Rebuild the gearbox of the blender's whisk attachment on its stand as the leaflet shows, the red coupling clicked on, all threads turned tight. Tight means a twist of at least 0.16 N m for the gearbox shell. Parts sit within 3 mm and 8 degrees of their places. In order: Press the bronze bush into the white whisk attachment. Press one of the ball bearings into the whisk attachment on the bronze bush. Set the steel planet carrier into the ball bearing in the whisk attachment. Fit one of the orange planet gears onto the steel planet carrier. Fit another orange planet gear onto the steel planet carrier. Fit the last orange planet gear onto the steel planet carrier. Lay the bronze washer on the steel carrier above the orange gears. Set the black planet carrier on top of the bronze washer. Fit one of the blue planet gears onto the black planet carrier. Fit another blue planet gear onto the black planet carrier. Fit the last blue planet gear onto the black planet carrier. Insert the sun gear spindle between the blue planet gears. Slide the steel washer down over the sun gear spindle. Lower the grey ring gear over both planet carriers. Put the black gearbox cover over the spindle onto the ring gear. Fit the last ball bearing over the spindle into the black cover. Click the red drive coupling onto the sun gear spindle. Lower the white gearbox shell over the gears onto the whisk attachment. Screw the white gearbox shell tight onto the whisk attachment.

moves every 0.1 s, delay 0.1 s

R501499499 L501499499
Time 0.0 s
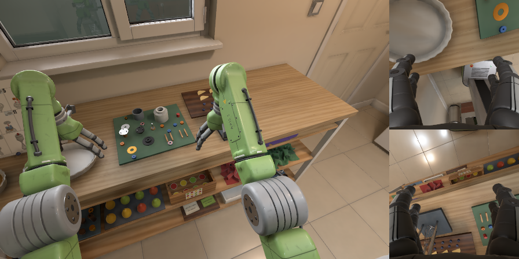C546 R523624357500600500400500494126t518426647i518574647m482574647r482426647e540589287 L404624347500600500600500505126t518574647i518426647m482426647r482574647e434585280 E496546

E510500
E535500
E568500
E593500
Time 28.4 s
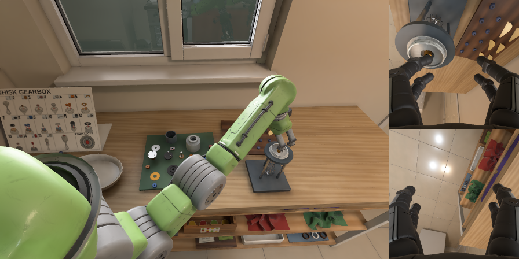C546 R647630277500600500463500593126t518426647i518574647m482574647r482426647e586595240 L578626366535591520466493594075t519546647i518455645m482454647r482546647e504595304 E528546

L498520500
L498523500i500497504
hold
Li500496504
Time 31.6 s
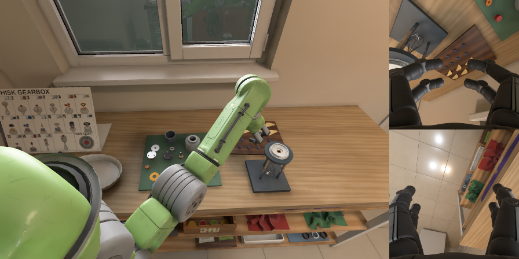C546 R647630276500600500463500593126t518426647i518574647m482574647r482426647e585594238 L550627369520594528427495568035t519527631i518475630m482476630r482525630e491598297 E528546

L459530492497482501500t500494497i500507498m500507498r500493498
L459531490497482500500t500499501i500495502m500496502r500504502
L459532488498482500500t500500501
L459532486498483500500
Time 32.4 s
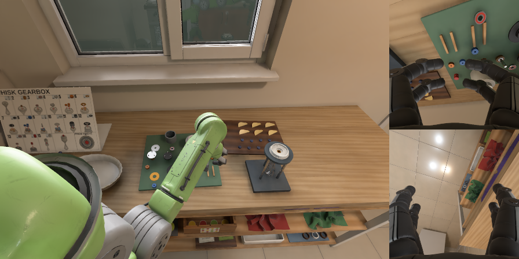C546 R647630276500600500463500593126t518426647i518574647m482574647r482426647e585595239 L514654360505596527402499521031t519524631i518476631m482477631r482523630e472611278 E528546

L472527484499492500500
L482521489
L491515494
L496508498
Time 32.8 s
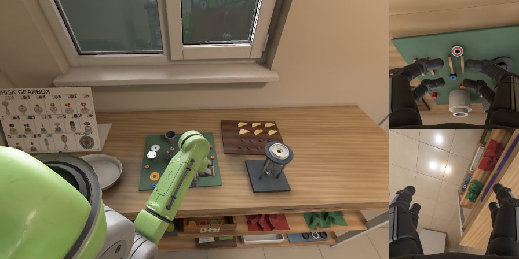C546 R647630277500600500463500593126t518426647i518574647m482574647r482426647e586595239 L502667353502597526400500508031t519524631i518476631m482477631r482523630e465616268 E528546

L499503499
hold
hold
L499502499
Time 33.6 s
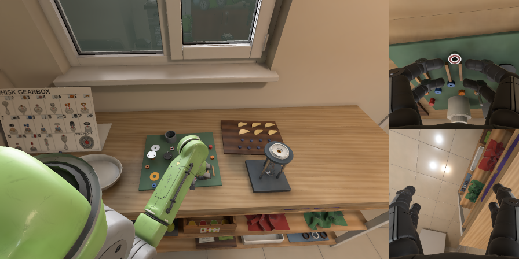C546 R647629276500600500463500593126t518426647i518574647m482574647r482426647e585594239 L501670353502597526400500508031t519524631i518476631m482477631r482523630e465617268 E528546

L500502499
L499501499
hold
hold
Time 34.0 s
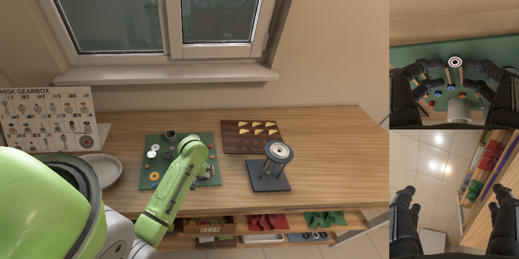C546 R647629276500600500463500593126t518426647i518574647m482574647r482426647e585593239 L501671353502597526400500508031t519524631i518476631m482477631r482523630e465617268 E528546

Lt500497500i500503500m500503500r500497500
Lt500495500i500505500m500505500r500495500
Lt500495500i500505500m500505500
Li500505500m500505500r500495500
Lt500498500i500505500m500505500r500495500
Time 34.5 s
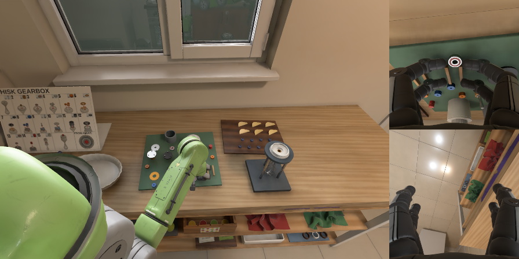C546 R647629276500600500463500593126t518426647i518574647m482574647r482426647e585593239 L501671353502597526400500508021t519518631i518482631m482482631r482518630e465617268 E528546

Lt500498500i500505500m500505500r500495500
Lt500497500i500505500m500505500r500495500
Lt500496500i500505500m500505500r500495500
Lt500501500i500500499m500505500r500495500
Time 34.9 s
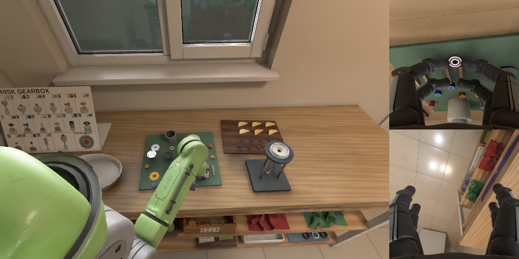C546 R647629276500600500463500593126t518426647i518574647m482574647r482426647e585593239 L501670353502597526400500508016t519517631i518485631m482487631r482513630e465617268 E528546

Lt500501499i500500499m500505500r500495500
Lm500505500r500495500
L499500500m500505500r500495500
Lt500496499i500503499m500502499r500498499
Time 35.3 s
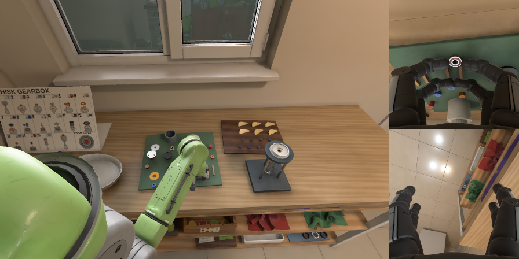C546 R647629276500600500463500593126t518426647i518574647m482574647r482426647e585593239 L501671353502597526400500508017t519518631i518485630m482493631r482507631e465617268 E528546

Lt500494498i500506497m500504496r500496496
hold
Lt500494498i500508497m500505497r500495497
Lt500493497i500509496m500506497
Li500510495r500494497
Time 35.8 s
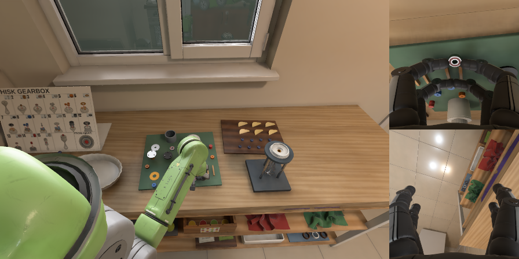C546 R647629276500600500463500593126t518426647i518574647m482574647r482426647e585593239 L501670353502597526400500508016t519516631i518485631m482494629r482506629e465617268 E528546

hold
L499499500i500511495m500507497
L499494500r500493497
L502487500t500493496m500507496
L511480503500504500500r500493496
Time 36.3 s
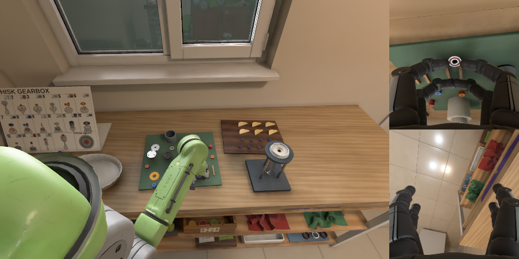C546 R647629276500600500463500593126t518426647i518574647m482574647r482426647e585593239 L501669353502597526400500508015t519516631i518485631m482494630r482506630e465617268 E528546

L522477505500509500500
L532475507500513500500
L537475508500516500500
L539474508500517500500
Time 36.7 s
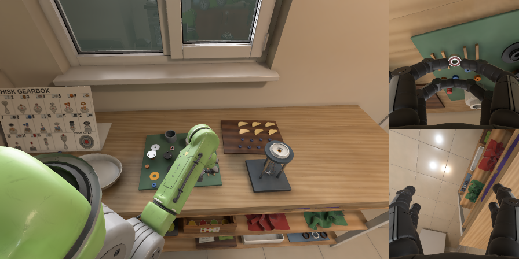C546 R647629276500600500463500593126t518426647i518574647m482574647r482426647e585593239 L515657356506597525403500526015t519516631i518485631m482494630r482506630e471613276 E528546

L539474506500517499500
L538473505500517499500
L538473504500517500500
L537474502500517500500
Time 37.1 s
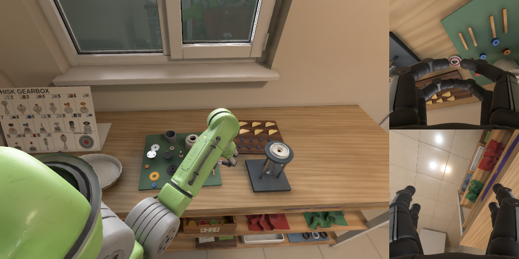C546 R647629276500600500463500593126t518426647i518574647m482574647r482426647e585593238 L533646358512597522413499550015t519516631i518485631m482494630r482506630e480607285 E528546

L537474501500517499500
L536474501500517499500
L535473500500517499500
L534474498500517499500
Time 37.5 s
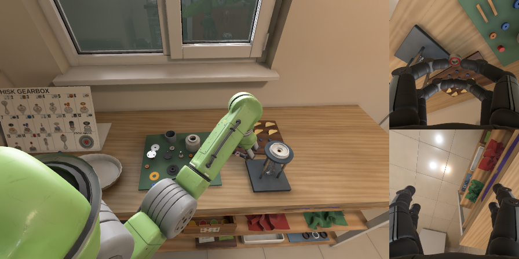C546 R647629276500600500463500593126t518426647i518574647m482574647r482426647e585593238 L547636359517597519427500569015t519516631i518485631m482494630r482506630e487602291 E528546

L533475498500517499500
L533477497500516499500
L534479496500516500500
L534482496500517500500
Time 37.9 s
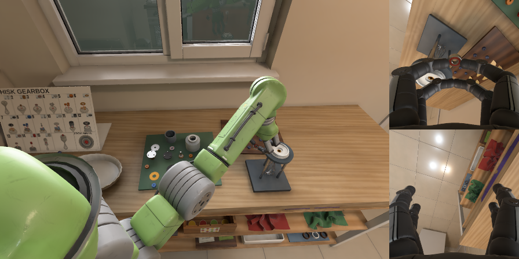C546 R647629276500600500463500593126t518426647i518574647m482574647r482426647e585593238 L565625357522597513450500586015t519516631i518485631m482494630r482506630e499591299 E528546

L533486495501517499500
L530495495501513499500
L527504494500509499500
L519508496
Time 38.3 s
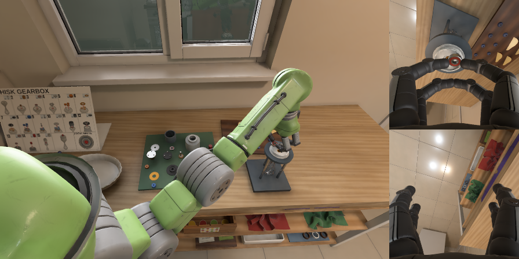C546 R646629276500600500463500593126t518426647i518574647m482574647r482426647e585593238 L578622355524597508467500594015t519516631i518485631m482494630r482506630e506587302 E528546

L511509498
L504506499
hold
hold
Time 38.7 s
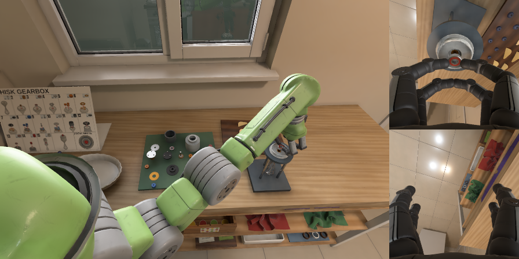C546 R646629276500600500463500593126t518426647i518574647m482574647r482426647e585593238 L583626354524597508469500595015t519516631i518485631m482494630r482506630e510587302 E528546

hold
hold
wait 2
L498502499
L499504499
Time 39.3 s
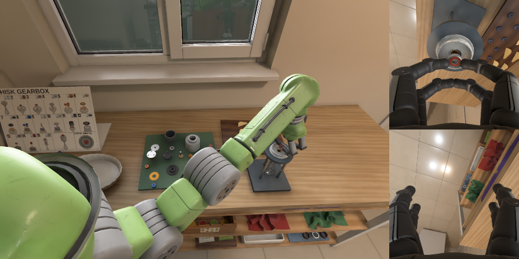C546 R646629276500600500463500593126t518426647i518574647m482574647r482426647e585593238 L583625354524597508469500595015t519516631i518485631m482494630r482506630e510588302 E528546

L499504499
L499503500
L498503500
L498502499
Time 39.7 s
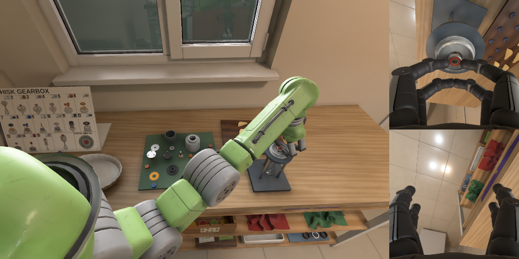C546 R646629276500600500463500593126t518426647i518574647m482574647r482426647e585593238 L583627354525597508469500595015t519516631i518485631m482494630r482506630e510589302 E528546

L498502499
hold
L498501499
hold
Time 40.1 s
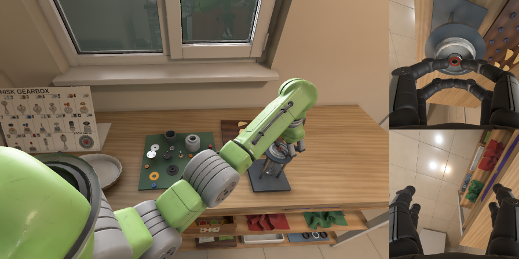C546 R646629276500600500463500593126t518426647i518574647m482574647r482426647e585593238 L583628354525597508469500595015t519516631i518485631m482494630r482506630e510589302 E528546

hold
hold
hold
hold
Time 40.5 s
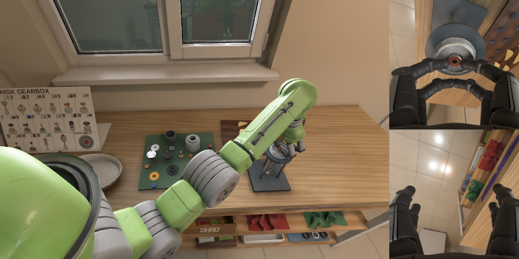C546 R646629276500600500463500593126t518426647i518574647m482574647r482426647e585593238 L583629354524597508469500595015t519516631i518485631m482494630r482506630e510589302 E528546

Lt500496498i500506497m500504498r500496498
Lt500500501i500501500m500501500r500499500
Lt500501500i500499500m500499500r500501500
Lt500502500i500498500m500498500r500502500
Lt500503500i500497500m500498500r500502500
Lt500503500i500496500m500497500r500503500
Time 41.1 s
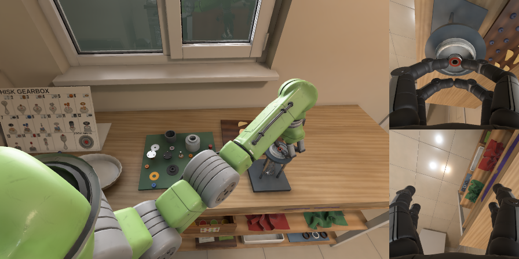C546 R646629276500600500463500593126t518426647i518574647m482574647r482426647e585593238 L583629354524597508469500595019t519518631i518483631m482492630r482508630e510590302 E528546

L499499500i500495500m500491500r500509500
Lt500500499
Li500497499
Lt500498499m500497500
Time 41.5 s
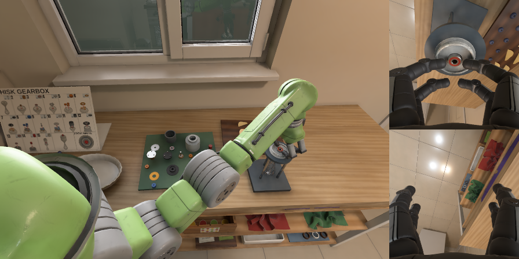C546 R646629276500600500463500593126t518426647i518574647m482574647r482426647e585593238 L583629354524597508469500595024t519519631i518479631m482484630r482516630e510589302 E528546

Lt500498500
Li500500501r500501500
hold
Li500501500
Li500501500
L498498499t500506500i500494500m500493500r500507500
L498496499t500512501i500488500m500488500r500512500
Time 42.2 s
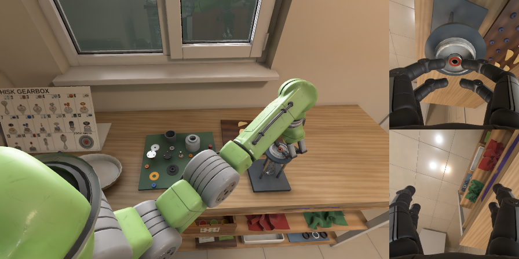C546 R646629276500600500463500593126t518426647i518574647m482574647r482426647e585593238 L583629354524597508469500595025t519519631i518478631m482481630r482519630e510589302 E528546

L498493500t500515503i500483508m500484504r500516504
L498490500t500514508i500481516m500482512r500518512
L498489501501501499500t500516514i500485513m500485514r500515514
L497488502502500498500t500512512i500489508m500488511r500512511
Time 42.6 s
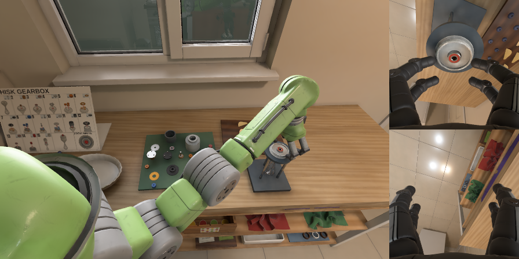C546 R646629276500600500463500593126t518426647i518574647m482574647r482426647e585593238 L583626354524597508469500595061t519536637i518458643m482463639r482538639e510588302 E528546

L496489505503499498500i500497502m500494505
L494493507503499498500i500500501
L493495509504500497500i500502500
L493496510504499497500
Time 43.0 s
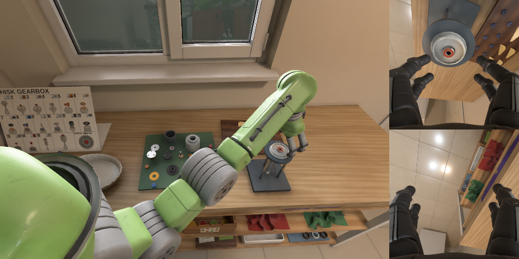C546 R646629276500600500463500593126t518426647i518574647m482574647r482426647e585593238 L581622357527595512468497595077t519545647i518453647m482454646r482546647e508588302 E528546

L493497509504499497500t500501500
L493497509504499497500
L494497509504499497500
L494498508503499498500
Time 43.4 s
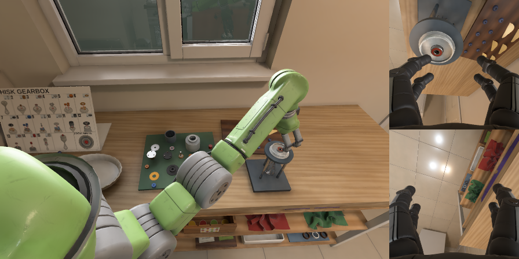C546 R646629276500600500463500593126t518426647i518574647m482574647r482426647e585593238 L579621362532593518467493594076t519546647i518454647m482454647r482546647e506591302 E528546

L495498506502499498500
L496498504502500499500
L497499502501500499500
hold
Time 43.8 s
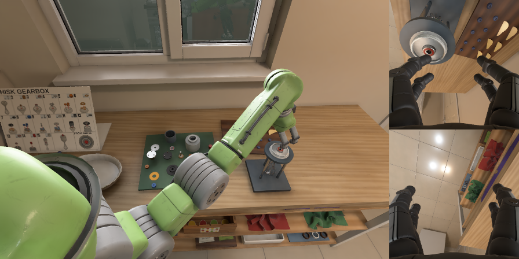C546 R647629276500600500463500593126t518426647i518574647m482574647r482426647e585593238 L578620365534592522466491594076t519546647i518454647m482454647r482546647e504593302 E528546

hold
hold
L498501499
L498504499
L498505499
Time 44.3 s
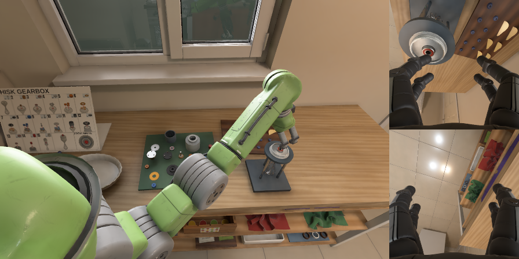C546 R647629276500600500463500593126t518426647i518574647m482574647r482426647e585593238 L578621365534592522466491593076t519546647i518454647m482454647r482546647e504593302 E528546

L498505500
L498505500
L499506499
L499507499
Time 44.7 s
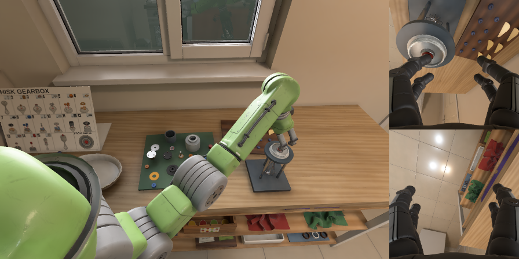C546 R647629276500600500463500593126t518426647i518574647m482574647r482426647e585593238 L578623365534592522466491593076t519546647i518454646m482454647r482546647e504594302 E528546

L499509500
L498510501
L498513501
L498515501
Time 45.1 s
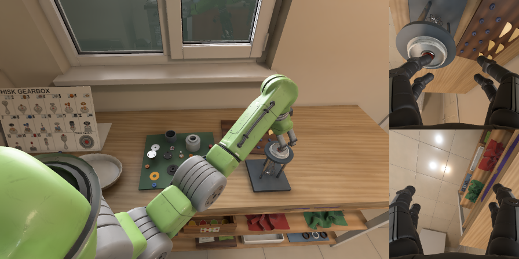C546 R647629277500600500463500593126t518426647i518574647m482574647r482426647e585594239 L578624365535591521466492594076t519546647i518454645m482454647r482546647e504595303 E528546

L498518501i500499502
L498521501
L498523501i500499503
hold
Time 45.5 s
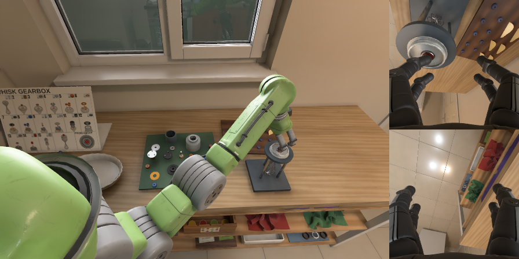C546 R647629277500600500463500593126t518426647i518574647m482574647r482426647e586594240 L579625366536591519466494594076t519546647i518454644m482454647r482546647e504595304 E528546

L498523501i500499504
hold
Li500498505
L499522500
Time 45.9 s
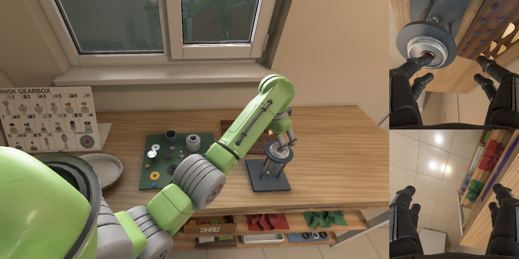C546 R647629277500600500463500593126t518426647i518574647m482574647r482426647e586594240 L578625366536591519466495594075t519546647i518455645m482454647r482546647e504595305 E528546

L499519500
L499515500
L499510501
L499504500i500496503
